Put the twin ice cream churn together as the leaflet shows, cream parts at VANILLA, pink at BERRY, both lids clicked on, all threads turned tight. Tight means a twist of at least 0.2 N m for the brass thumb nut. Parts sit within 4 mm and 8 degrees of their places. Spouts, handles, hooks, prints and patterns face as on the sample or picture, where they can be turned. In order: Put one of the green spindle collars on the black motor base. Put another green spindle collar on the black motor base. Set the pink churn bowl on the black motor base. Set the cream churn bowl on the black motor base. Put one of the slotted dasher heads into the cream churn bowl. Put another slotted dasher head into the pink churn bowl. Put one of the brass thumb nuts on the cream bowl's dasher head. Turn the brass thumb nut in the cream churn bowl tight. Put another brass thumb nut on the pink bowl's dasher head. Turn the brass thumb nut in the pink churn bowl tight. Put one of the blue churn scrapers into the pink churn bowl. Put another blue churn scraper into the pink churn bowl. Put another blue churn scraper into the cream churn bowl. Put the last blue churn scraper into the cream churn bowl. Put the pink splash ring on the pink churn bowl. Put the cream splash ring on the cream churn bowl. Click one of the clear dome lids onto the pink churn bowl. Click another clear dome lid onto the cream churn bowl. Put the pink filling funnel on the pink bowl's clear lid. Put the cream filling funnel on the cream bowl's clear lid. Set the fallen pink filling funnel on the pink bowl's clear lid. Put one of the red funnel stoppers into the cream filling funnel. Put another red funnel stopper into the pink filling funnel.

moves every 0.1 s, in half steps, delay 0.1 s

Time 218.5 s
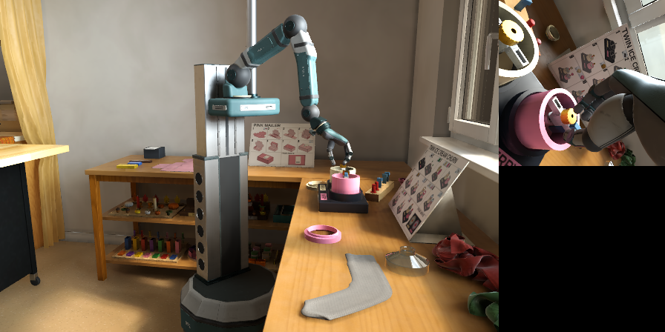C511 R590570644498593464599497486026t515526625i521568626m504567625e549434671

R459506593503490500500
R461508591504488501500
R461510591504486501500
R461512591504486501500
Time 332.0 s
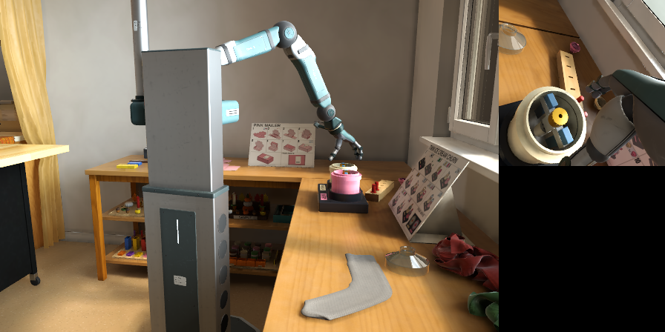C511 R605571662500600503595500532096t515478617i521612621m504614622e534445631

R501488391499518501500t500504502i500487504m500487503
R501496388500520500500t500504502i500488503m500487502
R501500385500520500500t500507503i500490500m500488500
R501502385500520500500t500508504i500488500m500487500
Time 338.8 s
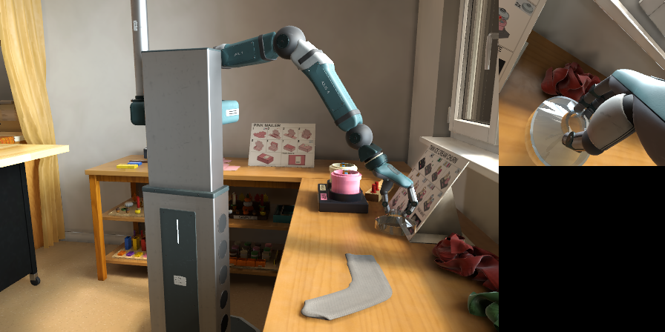C511 R606581521500600500586499449032t515522624i520569625m503568625e532457562

R497464605501484501500
R497466605501484501500
R497468608500482500500
R496470609500482500500
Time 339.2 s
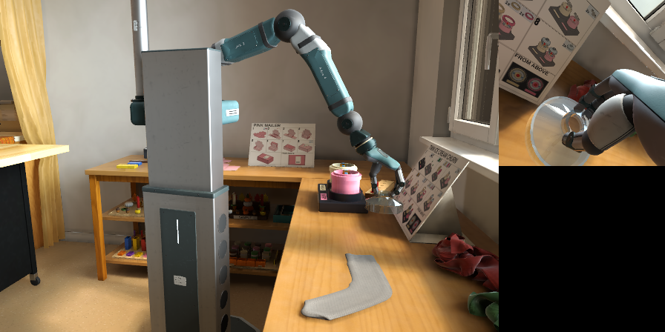C511 R604573543500600500591500459032t515522624i520569625m503568625e533445572

R496472606501482501500
R497474608501482501500
R496476609501480501500
R496476609501480501500
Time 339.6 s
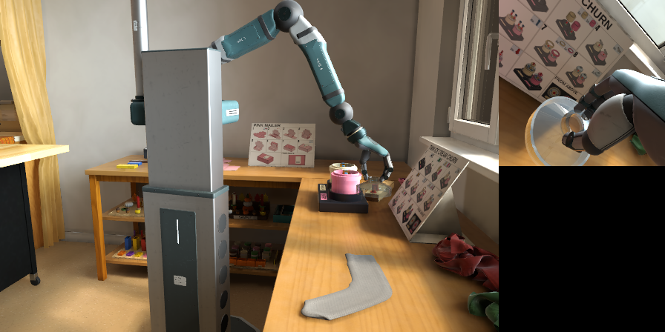C511 R603567565500600500596500472032t515522624i520569625m503568625e532437584

R496478609500480500500
R496480609500480500500
R496482612501480501500
R496482612501478501500
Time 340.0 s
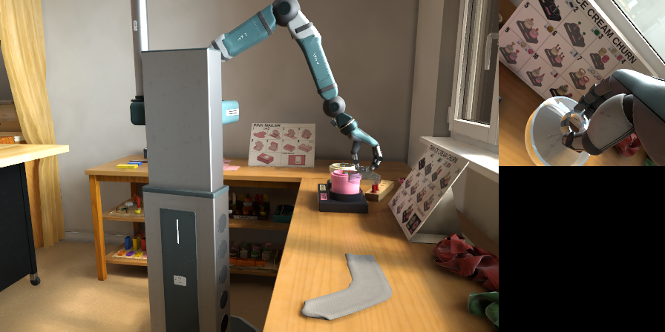C511 R602563588500600500599500487032t515522624i520569625m503568625e531432595

R494486611500478500500
R494488611500478500500
R495490614501478501500
R496492612501478501500
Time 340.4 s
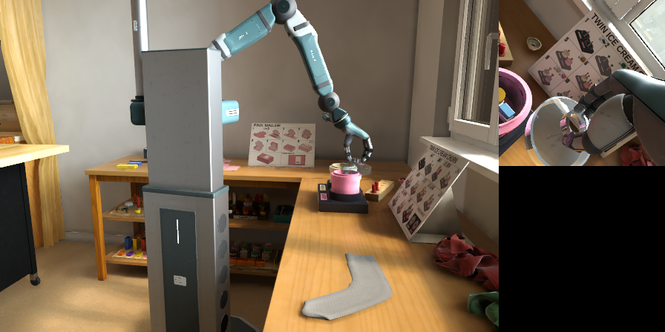C511 R600560611500600500600500503032t515522624i520569625m503568625e530429607

R496496606500480500500
R496502588501484499500
R495506565501488499500
R496504537
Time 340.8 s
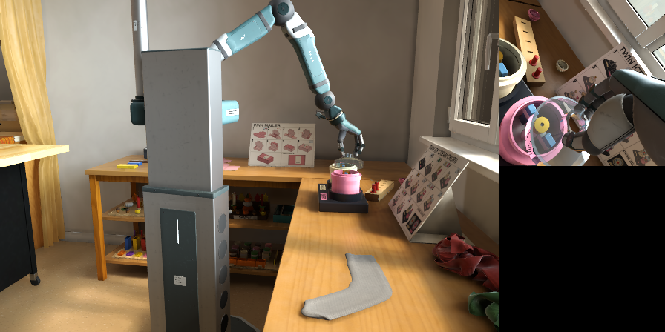C511 R599560631500600500599500517032t515522624i520569625m503568625e529430616

R499502513500498500500
R500500503
hold
hold
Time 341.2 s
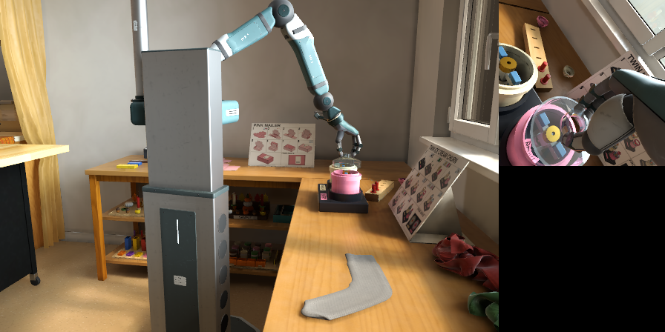C511 R599560634500600500598500519032t515522624i520569625m503568625e529430616

hold
R501512501503502500500
R501524501504506501500
R501526501
R500522500503502500500
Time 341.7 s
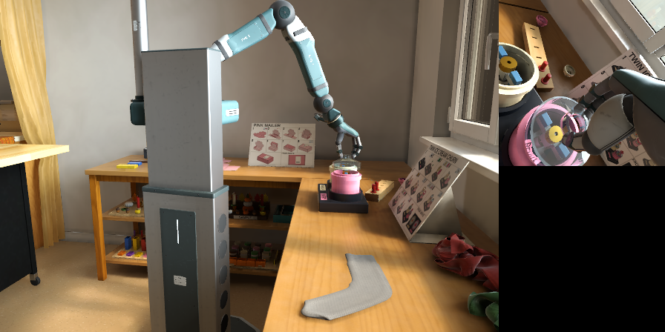C511 R599563634499600502599500516032t515522624i520569625m503568625e531433617

R497520500
R500516500
R500510500500500500500
hold
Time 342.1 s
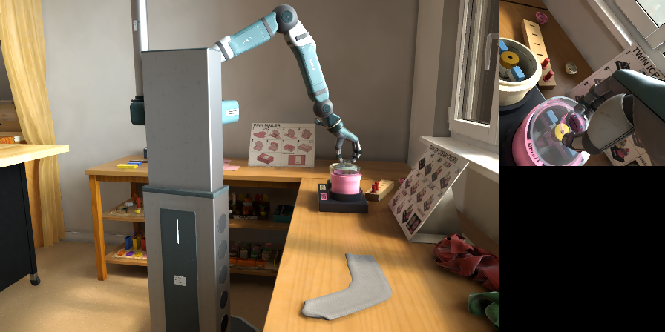C511 R599568634500600502599500516032t515521624i520568625m503568625e533436617

hold
R500506500
R500510500t502528492m501493498
R500516500
R500520500
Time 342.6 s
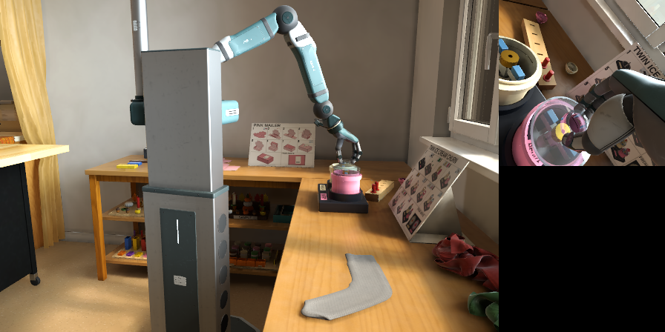C511 R599568634500600503599500516032t515521624i520568625m504568624e533437617

R500526500
R499530501
R499534501
R497538500
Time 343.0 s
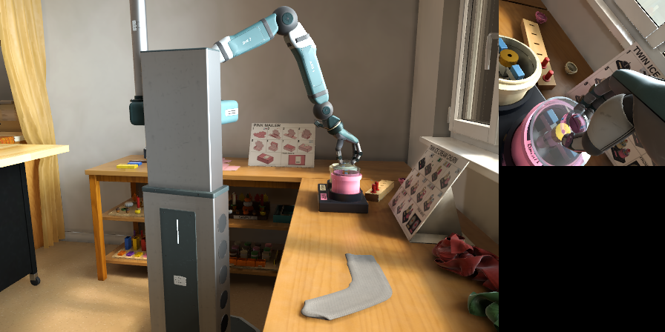C511 R599568634501600503599499516032t515520624i520567625m504567623e534437617

hold
hold
R497520500t501515497i500492498m500497500
R496502502t500501500i500500501m500499500
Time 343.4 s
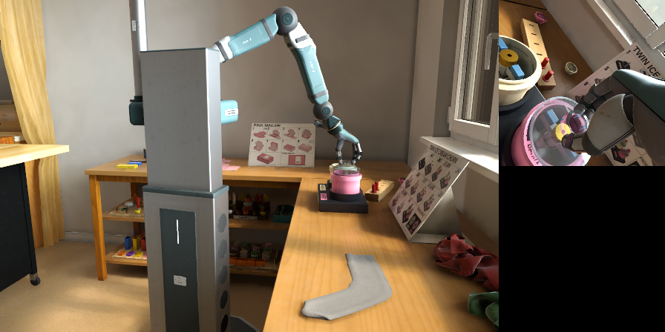C511 R599568634501600503599499516032t515520624i520567625m504567623e534437617

R499494501500500503500t500498500i500502500m500502500
R502484504t500496500i500504500m500504500
R509462517500496500500t500491499i500511499m500511500
R523448531499494499500t501490499i500513500m500513501
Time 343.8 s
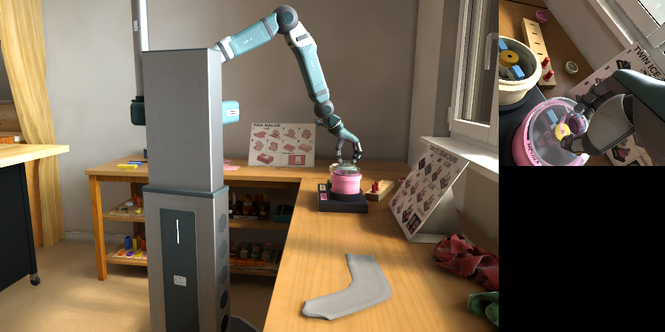C511 R600566635499600502599500516039t514516625i521570625m504570623e532434617

R538468548497490500500t501494500
R550500561497488500500t500499500m500505501
R555530571497488500500
R555544571499488499500t500502500m500501501
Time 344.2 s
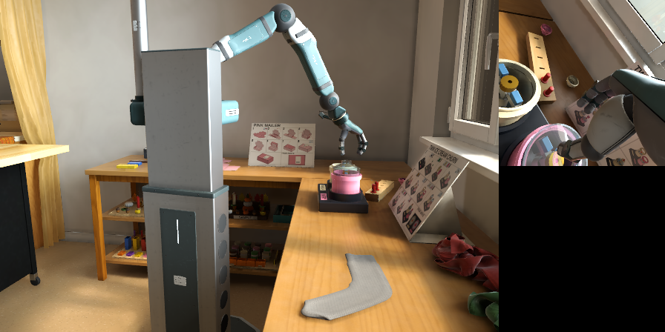C511 R608562646499600501597501524057t515509624i521582625m504581625e533439623

R544544559499490499500
R530536541499494499500
R515520522
hold
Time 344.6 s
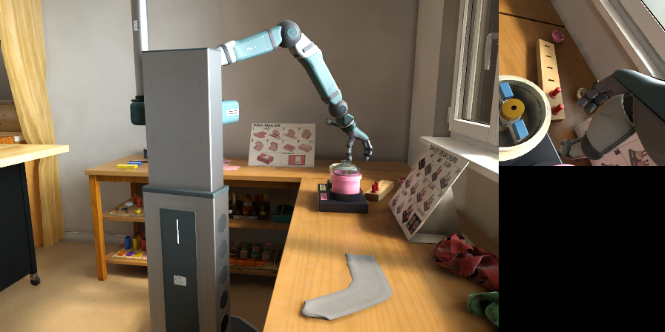C511 R617570656499600500595501530056t515511624i521582625m504582625e537449627

R499500501501500499500
hold
R500500500
B506500502
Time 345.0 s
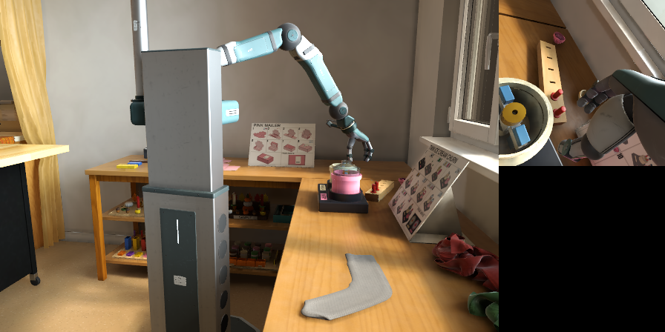C511 R617570657500600500595500530056t515511624i521582625m504582625e537449627

B518500505
B531500508
B542500512
B550501515
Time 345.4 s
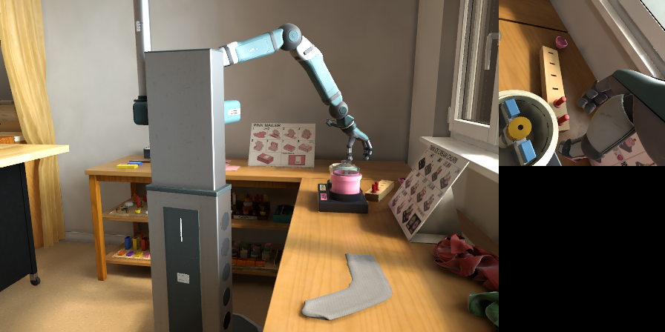C511 R619570668500600500595500531056t515511624i521582625m504582625e541449640

B558501517
B563501516
B565501516
B564501517
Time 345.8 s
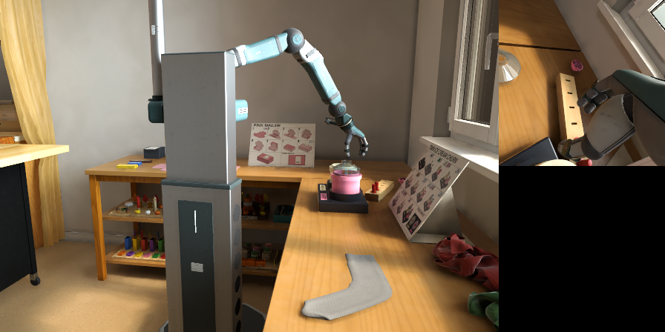C511 R624570699500600500593500536056t515511624i521582625m504582625e547449669

B561501516
B555501515
B547501513
B538501510
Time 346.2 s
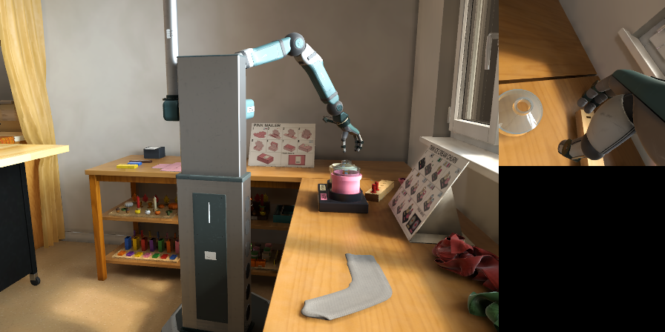C511 R627570731500600500591500541056t515511624i521582625m504582625e551449695

B526500506
B513500502
hold
hold
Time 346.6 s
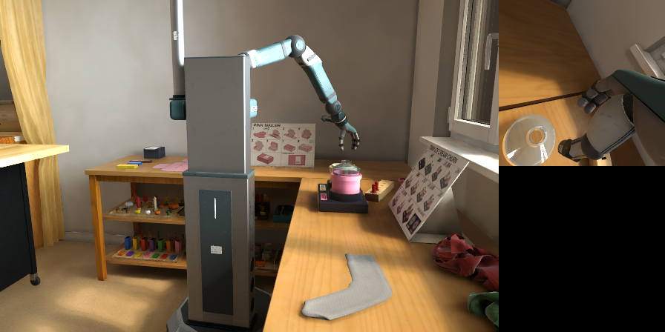C511 R628570743500600500591500542056t515511624i521582625m504582625e552449703

hold
hold
hold
hold
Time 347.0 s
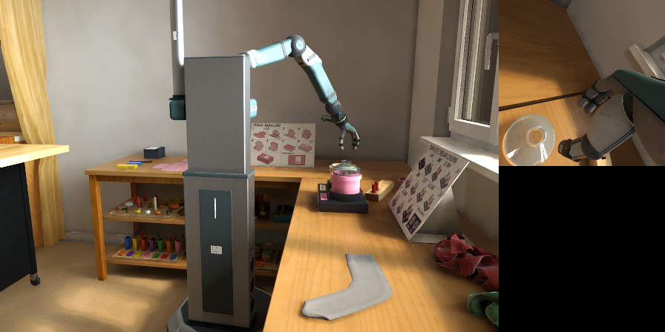C511 R628570743500600500591500542056t515511624i521582625m504582625e552449703

R500504500
R500524503
R500550506
R500576508500498500500
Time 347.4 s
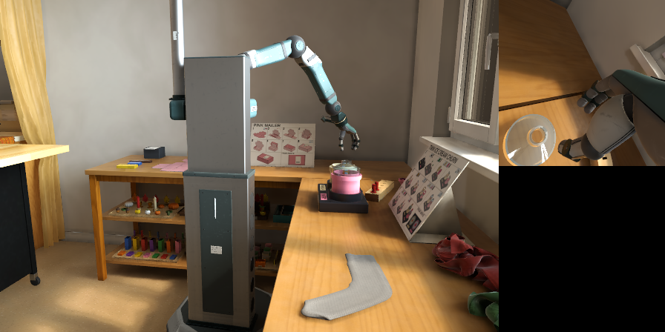C511 R628574743500600500591500542056t515511624i521582625m504582625e554454704

R499590510
R499580510500498497500
R499558507
R499530504
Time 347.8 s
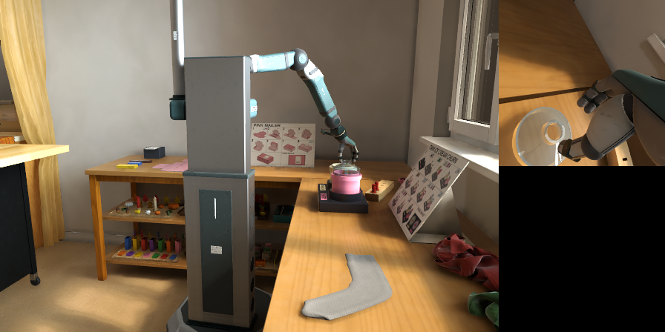C511 R628591745500600500590500543056t515511624i521582625m504582625e556468706

R499510501500500500500
hold
hold
R500514500
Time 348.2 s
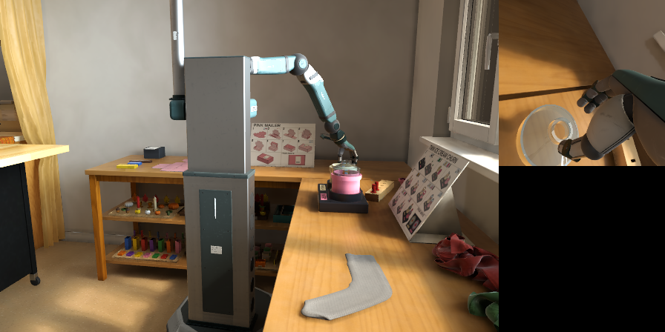C511 R627593745500600500590500544056t515511624i521582625m504582625e557469706

R500528500
R500536500
R500534500
R499532499
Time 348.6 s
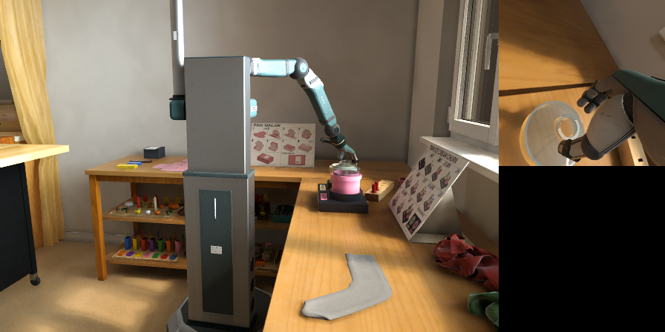C511 R628600745500600500590500544056t515511624i521582625m504582625e557475707

R499526499
R500514500
R500506500
hold
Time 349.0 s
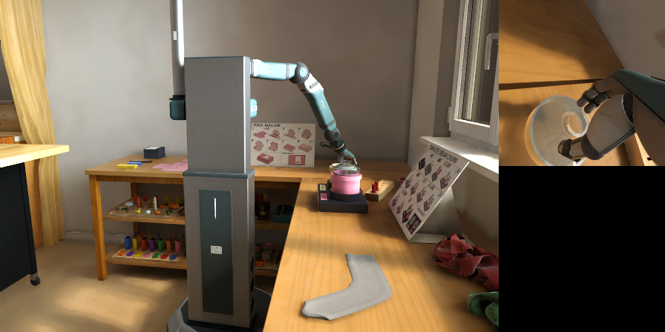C511 R627604745500600500590500544056t515511624i521582625m504582625e557479707

hold
Rt500505500i500495500m500495500
hold
Rt500505500i500495500m500495500
Rt500504500i501495500m500495500
